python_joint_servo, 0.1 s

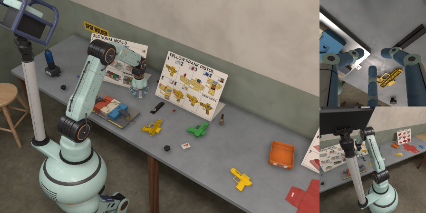R joints -2 27 100 0 45 79, 486 21 108, 0 1 -100, 23 -97 -1, 36, tips 0 -26 146, 22 13 146, -23 13 147. Torso joints 254. Base. Camera -675 -955 1444, 59 42 -68, 58 -82 0
arm.servo_j([-0.038, 0.467, 1.743, 0.000, 0.779, 1.377])
arm.gripper.move(0.036)
arm.move_thumb(0.000, -0.026, 0.146)
arm.move_index(0.022, 0.013, 0.146)
arm.move_middle(-0.023, 0.013, 0.147)
torso.move(0.254)
base.move(0.000, 0.000, 0.000)

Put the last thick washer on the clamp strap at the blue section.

arm.servo_j([0.064, 0.534, 1.642, 0.010, 0.815, 1.436])
arm.move_index(0.022, 0.012, 0.147)
